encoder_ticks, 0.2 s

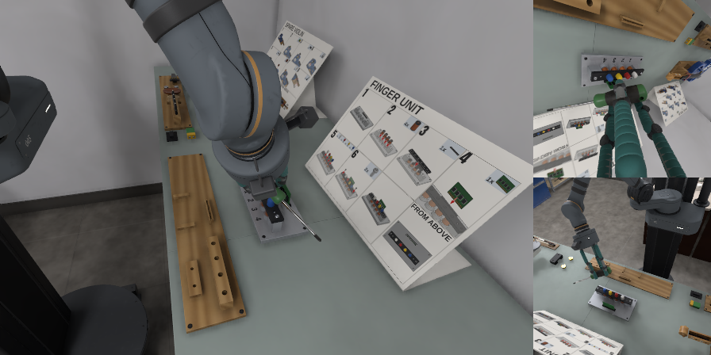R joints 56 -27 36 110 41 55 37, 557 -148 151, 33 51 -79, -83 56 2, 44. Torso joints 819. Base. Camera 405 -547 493, 29 73 -62, 95 -30 8
2682,1741,2456,3301,2518,2675,2466,44,819,0,0,2048

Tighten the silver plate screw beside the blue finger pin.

2731,1717,2458,3355,2717,2736,2457,35,820,0,0,2048
